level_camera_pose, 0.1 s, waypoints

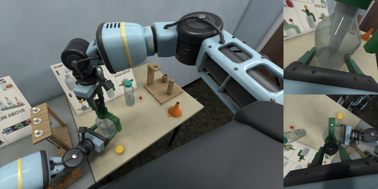R -174 384 307, -1 100 0, -26 0 -97, 44. L -175 579 302, 42 36 83, 90 -1 -45, 91. Base. Head -24 47. Camera 1384, 0 74 68, 100 0 0
R456596327499600500474500403044 L456645326542536583590499455091 B500500500 E500500

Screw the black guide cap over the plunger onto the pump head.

R456602327499600500474500403034 L456645326542536583590499455084 B500501500 E504500
